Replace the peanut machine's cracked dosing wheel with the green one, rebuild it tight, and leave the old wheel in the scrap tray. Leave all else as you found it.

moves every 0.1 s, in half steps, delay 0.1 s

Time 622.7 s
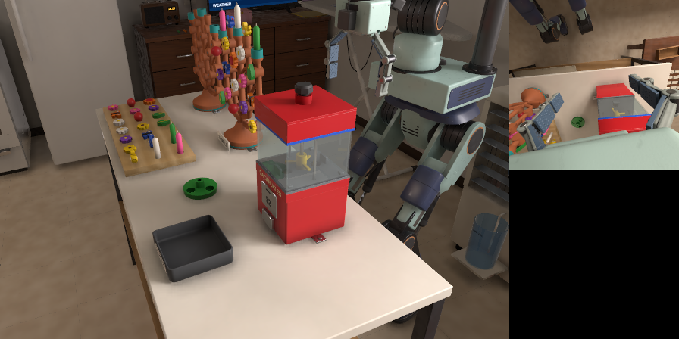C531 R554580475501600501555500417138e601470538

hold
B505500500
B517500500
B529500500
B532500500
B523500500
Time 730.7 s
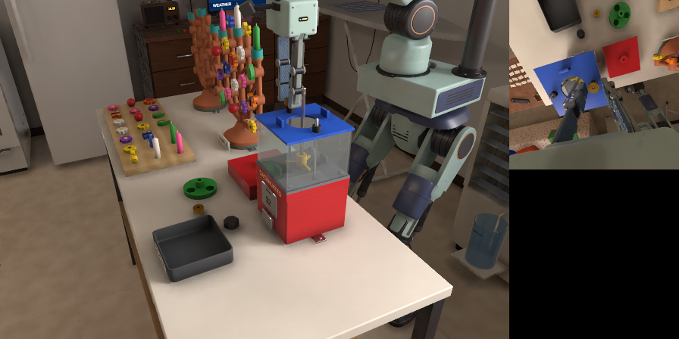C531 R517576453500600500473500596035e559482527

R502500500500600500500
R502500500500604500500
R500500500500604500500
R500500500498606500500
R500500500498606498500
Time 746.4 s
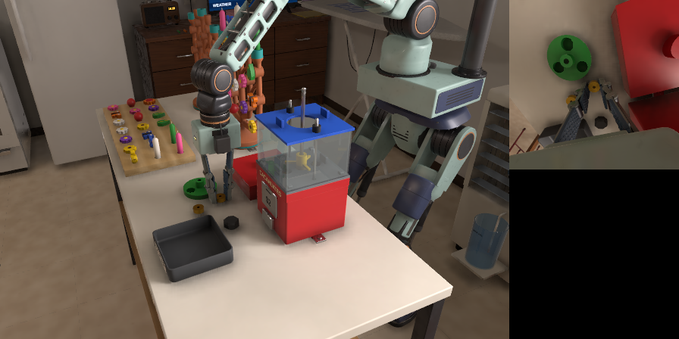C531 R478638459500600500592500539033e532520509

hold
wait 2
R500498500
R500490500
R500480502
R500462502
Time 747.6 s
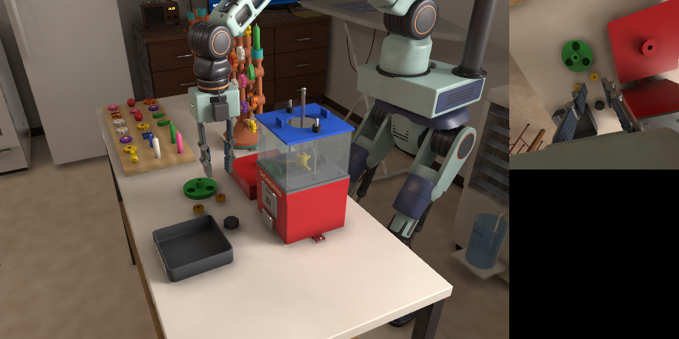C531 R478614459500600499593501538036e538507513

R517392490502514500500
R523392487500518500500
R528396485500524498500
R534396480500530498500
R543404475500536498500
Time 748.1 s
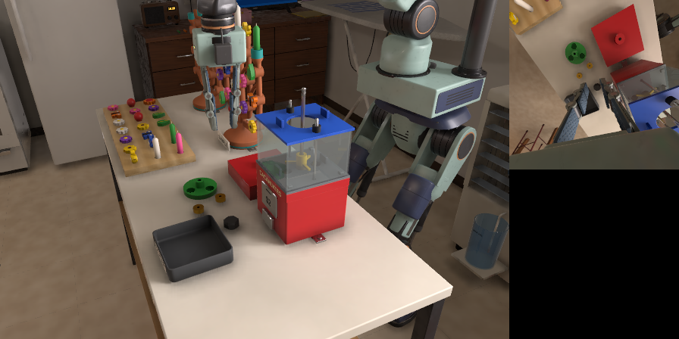C531 R484584455500600500598501519030e548496514

R549412472500542498500
R553426470500548500500
R558440465500552500500
R566450462500556498500
R568458460500558498500
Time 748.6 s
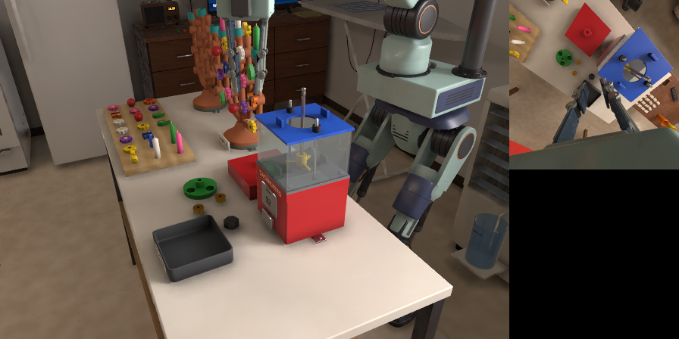C531 R500565446499600500596501472030e560489512

R568468460500560498500
R568476460500560498500
R566484460500560498500
R566490462500560498500
R560500465500554498500
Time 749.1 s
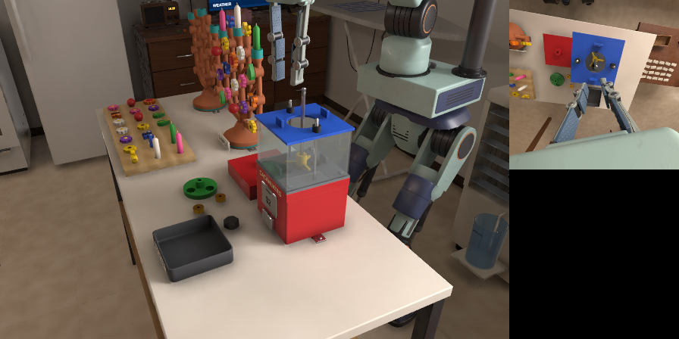C531 R518559435500600500566500425030e570485507

R553510470500546498500
R538526478500536500500
R526536485500524500500
R513538490500512498500
R504532496
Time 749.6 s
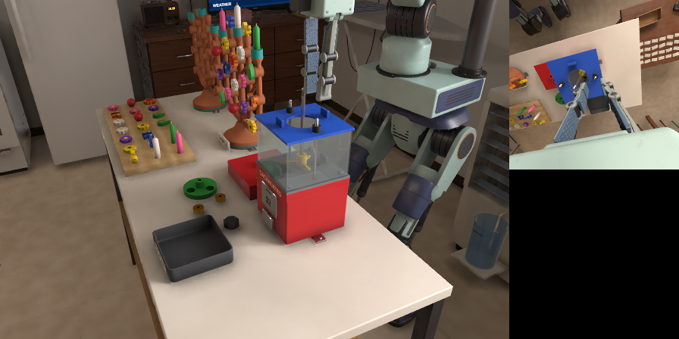C531 R528565430500600501541500409030e574486504

R500518500498500500500
hold
hold
hold
hold
hold
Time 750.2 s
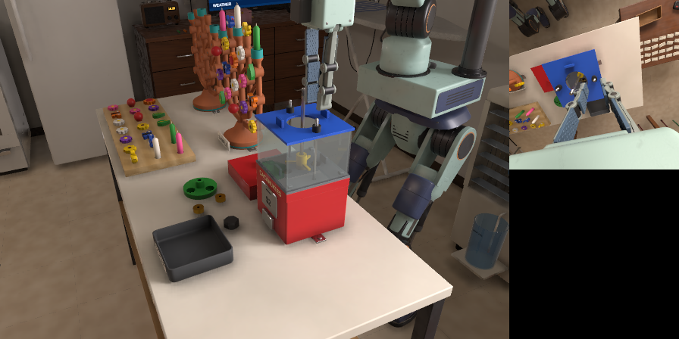C531 R528568430500600500541500409030e574485504

R500508500
R500518500
R500532498
R500540498502500500500
R500538498
R500532500
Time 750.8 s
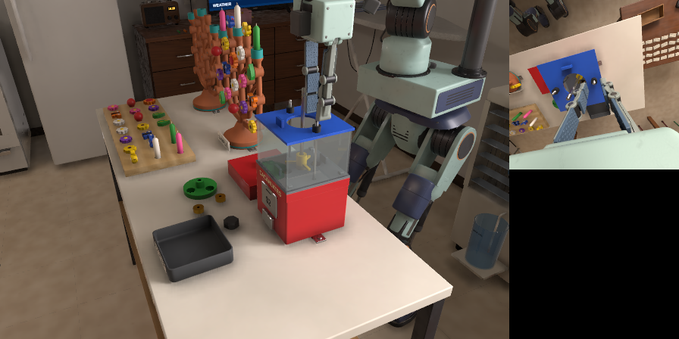C531 R528575429500600501541500409030e573487502

R500524500
R500516500
R500510500
hold
hold
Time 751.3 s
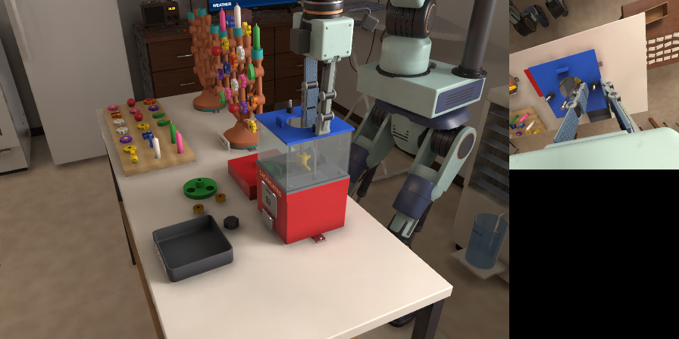C531 R528580429500600500541500409030e572488502

R500500500500500500477
hold
hold
hold
hold
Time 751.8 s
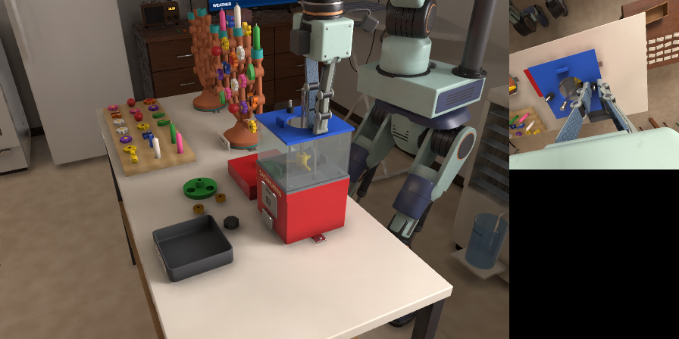C531 R528580429500600500541500409015e572488502

hold
hold
hold
R500492500
R500480500
R500468500
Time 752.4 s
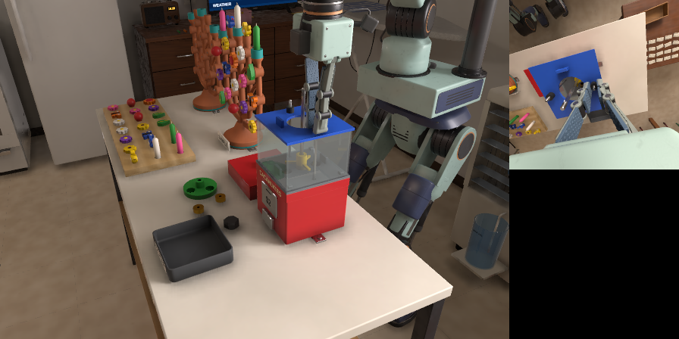C531 R528579429500600500541500409015e573487502

R500458500
R500452500
R500448504
R502450514
R501458526
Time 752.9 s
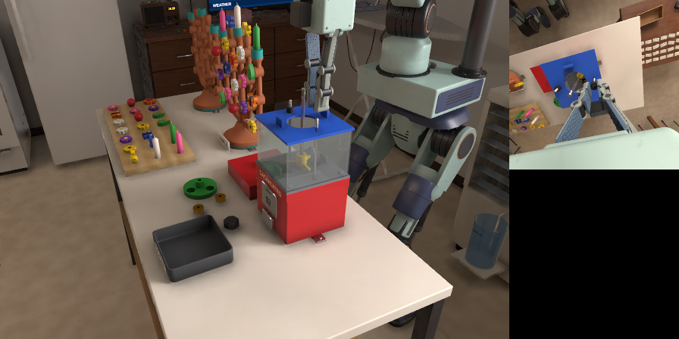C531 R528566430500600500541500409015e574485505

R503470544
R505484560
R505498574
R504512584
R506524588
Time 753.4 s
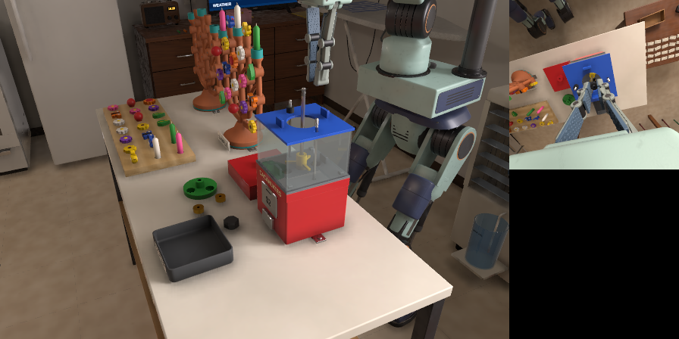C531 R529562445500600500541500409015e580476518

R506532586
R505542582
R505554578
R504564570
R503574562
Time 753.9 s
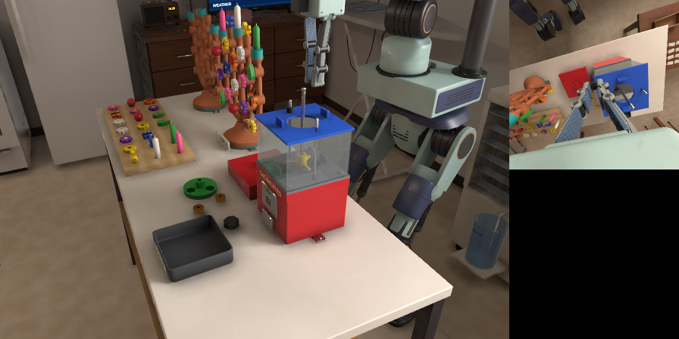C531 R531573468500600500541500409015e586471530

R502586554
R503596546
R502602538
R501606530
R501606522
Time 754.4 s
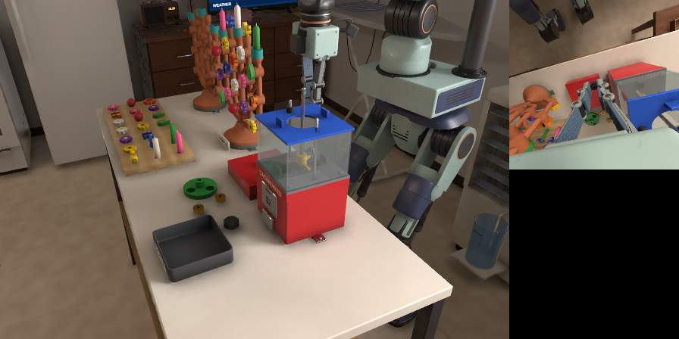C531 R532599481500600500541500409015e580474526

R500606514
R499604508
R500596502
R500586500
R500574498
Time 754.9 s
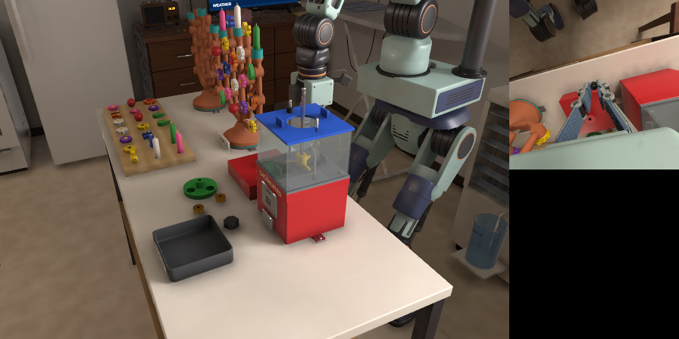C531 R532627484501600501541500409015e566484514

R500554500
R500536500
R500522500
R500514500
R500506500
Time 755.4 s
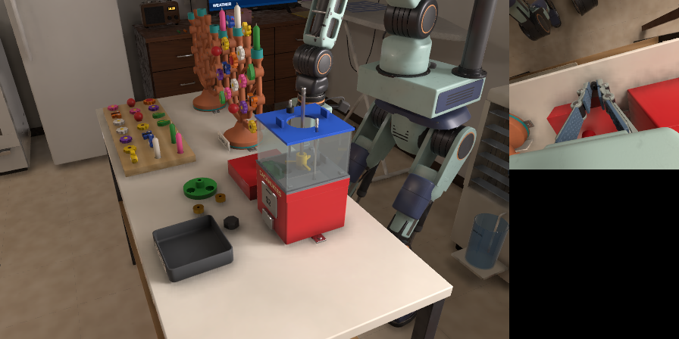C531 R532639484500600500541500409015e561489509

hold
hold
R500504500
R500502500500500500515
R500500500
hold
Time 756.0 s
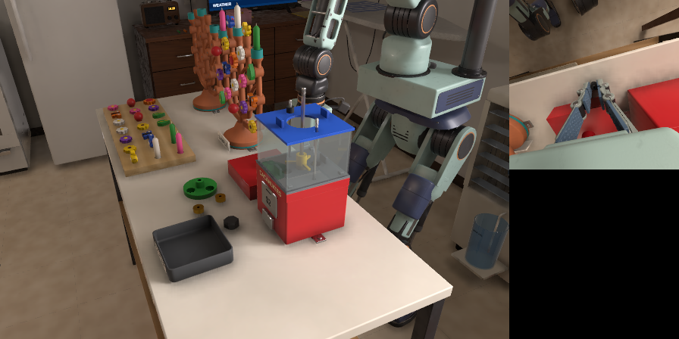C531 R532639484500600500541500409023e561489509

R500498500
hold
hold
R500498500
R500490500
R500480500
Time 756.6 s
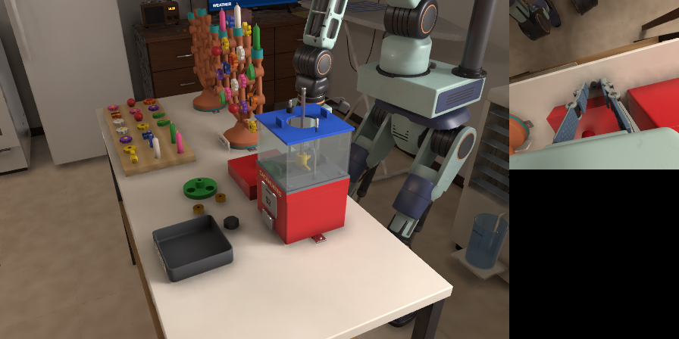C531 R532638484500600500541500409030e561488510

R500464500
R500446500
R500428500
R500414500
R502402500
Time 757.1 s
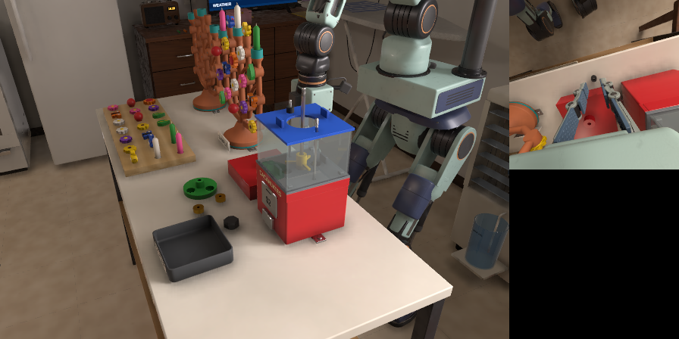C531 R532621484500600500541500409030e571480518

R502396500
R500394500
R498392498
R495394489
R489398473
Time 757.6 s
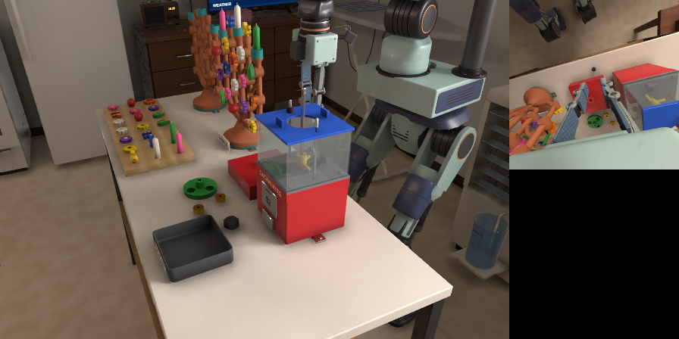C531 R532592483500600500541500409030e585471531

R478408452
R471420437
R463436424
R460450414
R462466416
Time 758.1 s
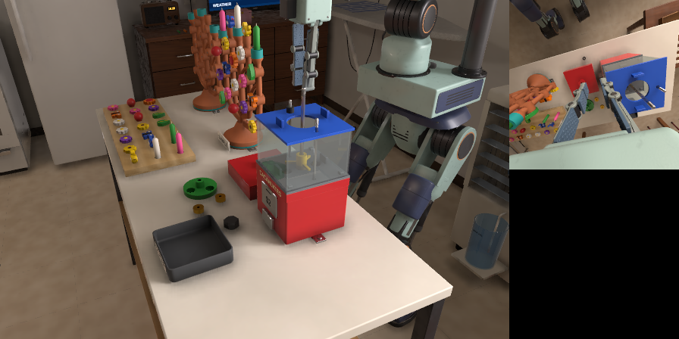C531 R523571466500600501541500409030e581474526

R468478429
R475488444
R484496464
R490500483
R495500495
